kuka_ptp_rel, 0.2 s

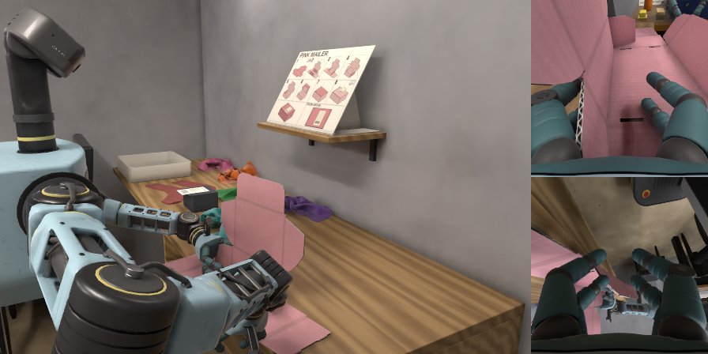R joints 84 92 -105 130 111 -54 -146, 325 -212 48, 0 60 -80, -99 13 10, 28, tips 18 -22 131, 19 22 131, -19 22 131, -19 -22 131. L joints 20 50 -43 96 131 -46 -5, 463 91 32, 20 -95 -25, -98 -18 -9, 62, tips 18 39 131, 19 -40 131, -19 -39 131, -19 37 131. Torso joints 637. Base. Camera 42 -861 528, 47 85 -24, 87 -49 0

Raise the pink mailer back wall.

R: PTP_REL {A1 -2.27, A2 0.36, A3 -0.65, A4 4.14, A5 -5.56, A6 2.58, A7 1.65}
R: GRIP(28.1)
L: PTP_REL {A1 0.05, A2 -0.05, A3 -0.03, A4 -0.07, A5 -0.02, A6 -0.03, A7 0.01}
L: GRIP(62.4)
L: SET_ring({ring_x 0.0, ring_y 1.2, ring_z 0.3})
